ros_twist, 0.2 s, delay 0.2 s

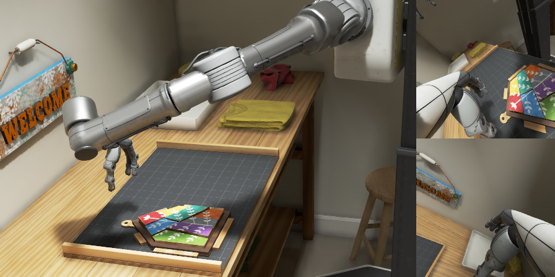R 587 61 500, 0 0 -100, 100 0 0, 104, tips 9 -10 133, 25 112 135, 7 113 135, -11 113 131. L 497 617 155, 0 -1 -100, -8 100 -1, 70, tips 12 -8 134, 26 -94 136, 7 -93 135, -11 -43 71. Camera -434 1804 890, 46 -80 -40, -88 -47 -6

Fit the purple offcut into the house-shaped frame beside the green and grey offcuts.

finished: true
